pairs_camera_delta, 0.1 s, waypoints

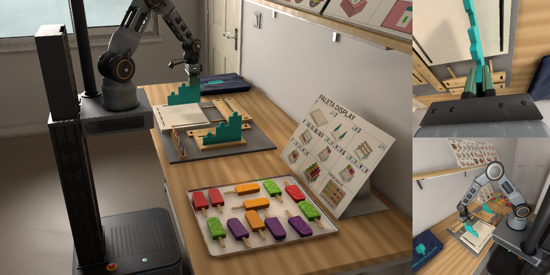R -67 -272 1887, 1 89 45, -26 -43 86, 9. Base. Camera 775, -1 -89 -45

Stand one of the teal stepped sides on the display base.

position x=-20 y=-18 z=+36 rotation rx=+0.2 ry=-0.5 rz=-0.1 grip=-9 | base forward=+0 left=+0 turn_left=-0.1
